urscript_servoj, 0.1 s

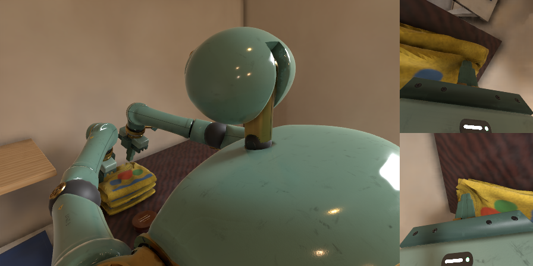R joints 91 6 -57 49 83 -100 -38, 724 -86 100, 42 10 -90, -88 -22 -43, 0. L joints 90 -5 -59 40 71 -100 -13, 719 43 66, 44 6 -90, 89 13 44, 0. Torso joints 273. Base. Camera -72 265 487, 69 -64 -35, -70 -72 -6
servoj([1.5918, 0.1042, -0.9917, 0.8545, 1.4416, -1.7533, -0.6661]) # right
rq_move(255) # right
servoj([1.5736, -0.0850, -1.0360, 0.6979, 1.2379, -1.7468, -0.2229]) # left
rq_move(255) # left
set_torso([0.273])
set_base([0.000, 0.000, 0.0000])

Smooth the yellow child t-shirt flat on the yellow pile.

servoj([1.5671, -0.0690, -1.0329, 0.7241, 1.2426, -1.7611, -0.2144]) # left
set_base([0.000, 0.000, 0.0001])
